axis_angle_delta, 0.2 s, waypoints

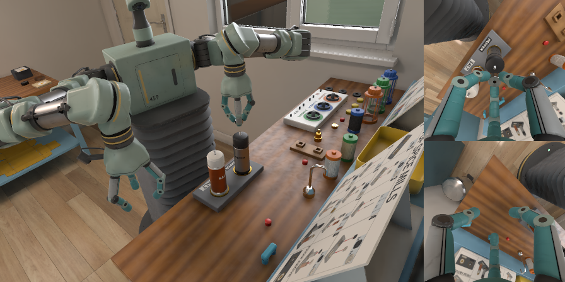R 515 -260 235, 0 0 -100, -43 90 0, 60, tips 0 -38 146, 33 19 146, -33 19 146. L 401 112 235, 0 1 -100, 7 100 1, 19, tips 0 17 146, 15 -8 146, -16 -9 146. Base. Camera 1023 -326 680, -73 39 -56, 54 84 -11

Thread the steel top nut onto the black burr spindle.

right position: 0.0 0.0 0.0; rotation: -0.15 0.82 0.55 0.3; gripper: 6.1; thumb: 0.0 0.0 0.0; index: 0.1 -0.1 0.0; middle: 0.0 0.0 0.0
left position: 0.0 0.2 -0.1; gripper: 0.4; thumb: 0.0 -1.0 -0.5; index: -1.2 0.8 -0.7; middle: 1.3 0.7 -0.7
base: 0.0 0.1 0.0
